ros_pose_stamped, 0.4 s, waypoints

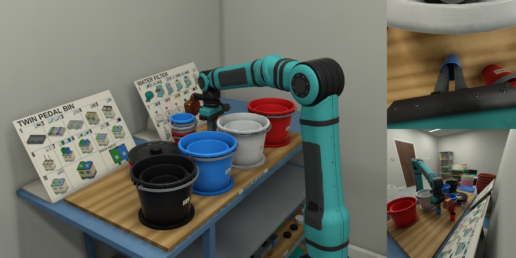R 640 -245 73, 0 0 -100, 0 100 0, 13. Camera -248 1043 722, 56 -74 -37, -80 -59 -4
pose: {position: {x: 0.6400, y: -0.2450, z: 0.0733}, orientation: {x: 0.000, y: -1.000, z: 0.000, w: 0.001}}
gripper: {position: 0.0125}

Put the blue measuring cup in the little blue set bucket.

pose: {position: {x: 0.6402, y: -0.2447, z: 0.1175}, orientation: {x: 0.000, y: -1.000, z: 0.000, w: 0.001}}
gripper: {position: 0.0153}
